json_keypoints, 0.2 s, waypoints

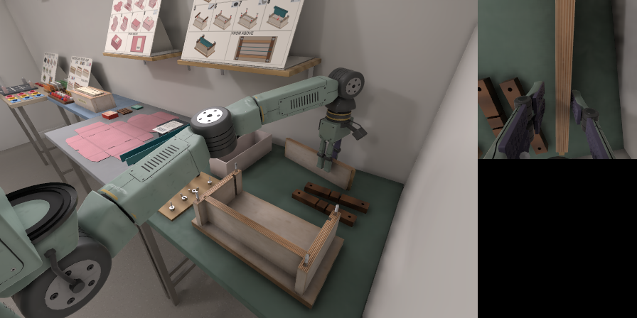R 884 -185 68, 0 0 -100, 96 -27 0, 36. Base. Camera 252 -349 478, 64 55 -54, 62 -78 -5
{"arm": {"points": [883.8, -185.1, 188.4, 856.6, -177.3, 68.5, 910.7, -192.6, 68.4]}, "base": [0.0, 0.0, 0.000]}

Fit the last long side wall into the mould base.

{"arm": {"points": [882.9, -184.6, 189.4, 874.0, -182.2, 69.4, 893.3, -187.7, 69.5]}, "base": [0.0, 0.1, 0.000]}
